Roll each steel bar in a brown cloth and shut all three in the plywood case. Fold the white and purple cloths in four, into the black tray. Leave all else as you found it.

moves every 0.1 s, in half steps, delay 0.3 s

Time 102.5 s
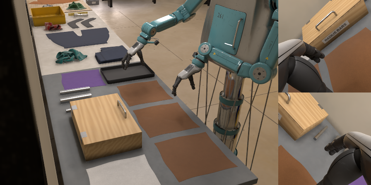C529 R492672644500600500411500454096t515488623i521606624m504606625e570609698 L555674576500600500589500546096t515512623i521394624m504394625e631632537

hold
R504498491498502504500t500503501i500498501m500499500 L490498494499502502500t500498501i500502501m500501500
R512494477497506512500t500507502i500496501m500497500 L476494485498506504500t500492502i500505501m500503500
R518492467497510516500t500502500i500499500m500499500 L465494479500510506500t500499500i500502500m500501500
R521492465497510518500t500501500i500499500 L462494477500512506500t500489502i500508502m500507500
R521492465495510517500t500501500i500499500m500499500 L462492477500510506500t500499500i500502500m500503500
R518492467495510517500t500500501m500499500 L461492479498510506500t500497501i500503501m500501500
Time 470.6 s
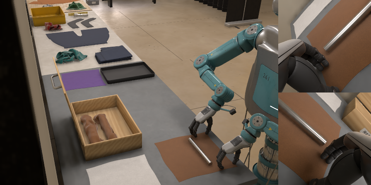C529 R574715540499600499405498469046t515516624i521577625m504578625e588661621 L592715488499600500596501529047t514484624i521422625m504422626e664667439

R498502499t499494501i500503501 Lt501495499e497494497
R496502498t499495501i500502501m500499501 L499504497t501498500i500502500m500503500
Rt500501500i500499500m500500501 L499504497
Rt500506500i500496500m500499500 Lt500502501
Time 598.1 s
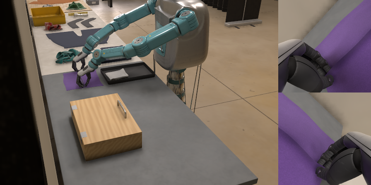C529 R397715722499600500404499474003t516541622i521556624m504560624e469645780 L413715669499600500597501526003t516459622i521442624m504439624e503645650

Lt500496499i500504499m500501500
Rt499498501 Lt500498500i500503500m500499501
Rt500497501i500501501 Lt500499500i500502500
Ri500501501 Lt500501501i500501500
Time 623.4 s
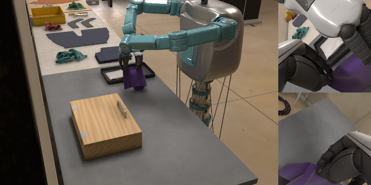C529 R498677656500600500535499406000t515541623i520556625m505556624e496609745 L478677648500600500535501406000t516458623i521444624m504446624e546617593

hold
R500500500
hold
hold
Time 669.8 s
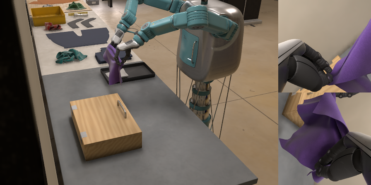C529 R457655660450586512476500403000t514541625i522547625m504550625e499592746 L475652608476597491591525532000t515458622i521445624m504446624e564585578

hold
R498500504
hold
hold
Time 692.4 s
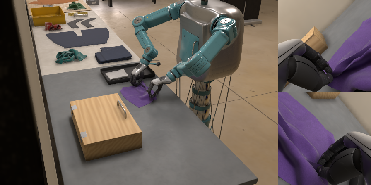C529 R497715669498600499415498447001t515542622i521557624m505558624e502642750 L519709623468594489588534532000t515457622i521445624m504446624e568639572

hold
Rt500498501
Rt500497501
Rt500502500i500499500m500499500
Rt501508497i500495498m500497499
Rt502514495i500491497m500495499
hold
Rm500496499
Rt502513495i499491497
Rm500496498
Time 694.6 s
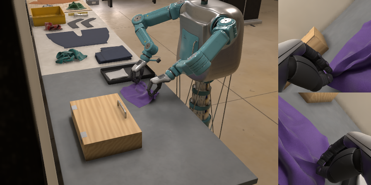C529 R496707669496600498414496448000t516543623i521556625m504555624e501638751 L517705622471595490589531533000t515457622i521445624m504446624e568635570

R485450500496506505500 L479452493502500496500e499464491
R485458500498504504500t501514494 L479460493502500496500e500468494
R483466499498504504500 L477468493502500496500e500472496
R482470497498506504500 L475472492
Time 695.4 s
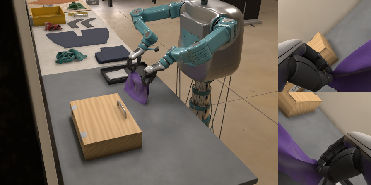C529 R491688669490599495412488455000t516543623i521556625m504554624e499630753 L510688620476597491591526533000t515457622i521445624m504446624e568622568

R463478491498506504500 L462480486
R459480489498506506500 L460480487501500498500e491478507
R457482489498506506500 L456482486
R455484488498506504500 L452486484501500498500
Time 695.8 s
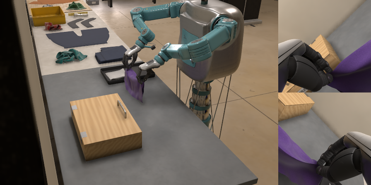C529 R484683667487599494410486458000t516543623i521556625m504554624e498627752 L502683617478597492591524533000t515457622i521445624m504446624e567618567

R452488486498506504500e496490488 L451488484
R448490485498504504500e496488483 L449490483501500498500
R445494486498504504500e497492481 L447492482
R447494486498506506500 L449494483
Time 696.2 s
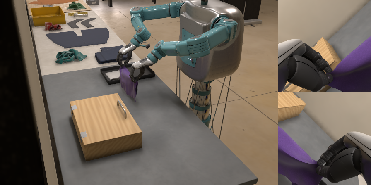C529 R473679664483598493409482463000t516543623i521556625m504554624e497625749 L492679614479597492592522533000t515457622i521445624m504446624e565614569

R467496491 L468496489
L489498495500500500500
hold
hold
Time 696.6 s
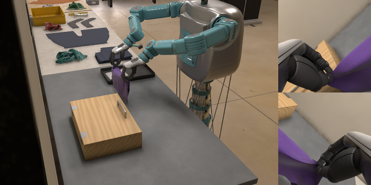C529 R463678661481598493408479466000t516543623i521556625m504554624e497624746 L482678610480598492592521533000t515457622i521445624m504446624e563613571

R499502502
hold
hold
hold
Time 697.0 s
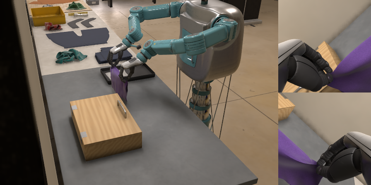C529 R462677661480598493408479467000t516543623i521556625m504554624e497624746 L481677610480598493592521533000t515457622i521445624m504446624e562613571

hold
hold
hold
hold
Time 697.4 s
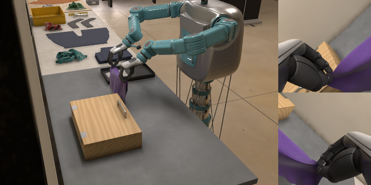C529 R462678661480598493408479467000t516543623i521556625m504554624e497624746 L481677610480598492592521533000t515457622i521445624m504446624e562613571

hold
hold
hold
hold
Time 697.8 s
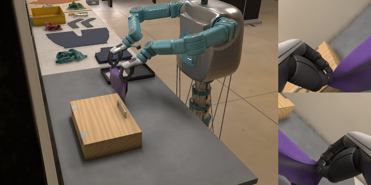C529 R462678661480598493408479467000t516543623i521556625m504554624e497624746 L481677610480598492592521533000t515457622i521445624m504446624e562613571

hold
hold
hold
hold
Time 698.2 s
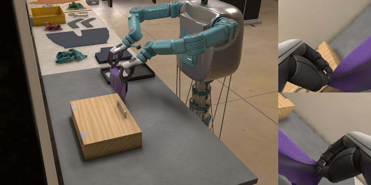C529 R462678661480598493408479467000t516543623i521556625m504554624e497624746 L481677610480598492592521533000t515457622i521445624m504446624e562613571

hold
hold
hold
hold
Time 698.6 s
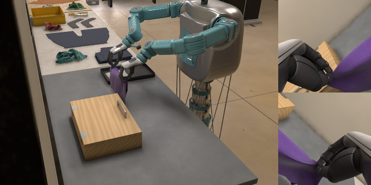C529 R462678661480598493408479467000t516543623i521556625m504554624e497624746 L481677610480598492592521533000t515457622i521445624m504446624e562613571

hold
hold
hold
hold
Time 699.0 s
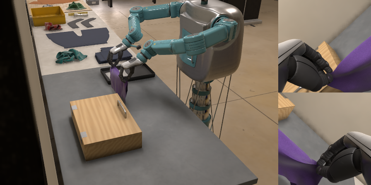C529 R462678661480598493408479467000t516543623i521556625m504554624e497624746 L481677610480598492592521533000t515457622i521445624m504446624e562613571

hold
hold
hold
hold
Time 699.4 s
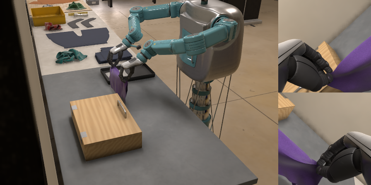C529 R462678661480598493408479467000t516543623i521556625m504554624e497624746 L481677610480598492592521533000t515457622i521445624m504446624e562613571

hold
R497500501 L499500497
R496500500 L497500497
R493500501 L495502496
R493500501 L495502496
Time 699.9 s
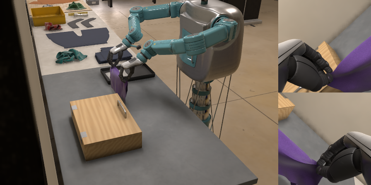C529 R462678661480598493408479467000t516543623i521556625m504554624e497624746 L481677610480598492592521533000t515457622i521445624m504446624e562613571

R493500501 L495500496
R495500502 L495498496
hold
hold
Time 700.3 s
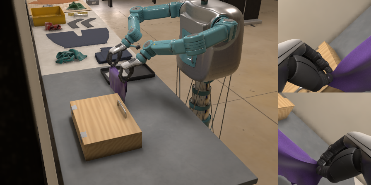C529 R461678661480598493408479467000t516543623i521556625m504554624e497624746 L480678609480598493592521533000t515457622i521445624m504446624e562614571

hold
hold
hold
hold
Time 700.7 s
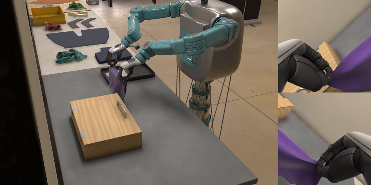C529 R460678661480598493408479467000t516543623i521556625m504554624e497624746 L479677609480598493592521533000t515457622i521445624m504446624e562613572

hold
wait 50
R526498511502500494500 L528500510502500494500
R554498521504500491500 L555498519504500491500e514488488
R566496523504500491500 L566496523504500491500e517484485
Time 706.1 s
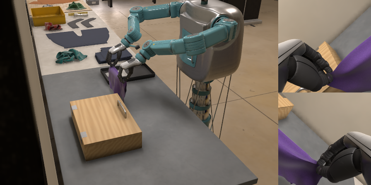C529 R460678661480598493408479467000t516543623i521556625m504554624e497624746 L479677609480598493592521533000t515457622i521445624m504446624e562613572

R565498525504500491500 L566498523502500490500
R562500524505500489500e501494513 L564500523503500488500
R561500521505500489500e500494515 L561500521503500488500
R561500521505500489500e501498513 L561500521505500489500
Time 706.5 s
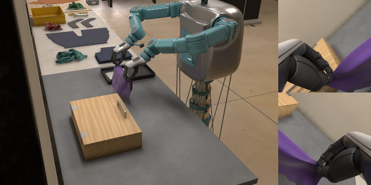C529 R469677664485599494407484466000t516543623i521556625m504554624e497624749 L488677612484599495593516534000t515457622i521445624m504446624e565612569

R562500522505500489500e501498509 L561500521505500489500
R562502524504500491500e501498507 L562500522503500488500
R562502524504500491500 L564502523502500490500
R563504524505500489500 L564504523502500490500
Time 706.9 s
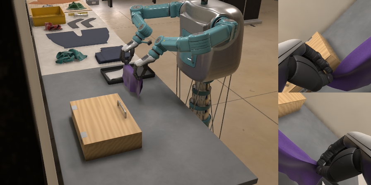C529 R484677670493600497406492466000t516544623i521556625m504554624e498623752 L504677618493600498594507534000t515457622i521445624m504446624e568610567

R566506523505500489500 L566506523504500491500e503498499
R562506522504500491500 L562506522504500491500
R557508520504500491500 L557508520502500490500
R545508517504500491500e502502496 L545508517503500488500
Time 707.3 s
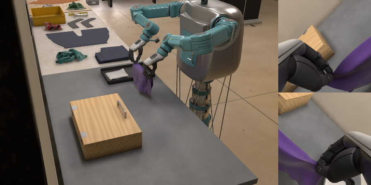C529 R497677675499600500406499465000t516544623i521556625m504554624e498624753 L516677622499600499594501534000t515457622i521445624m504446624e569611566

R532510511504500491500 L534510512504500491500
R520510509503500493500 L521510507503500493500
R515514506502500494500 L514514504
R509514504 L509514504500500496500
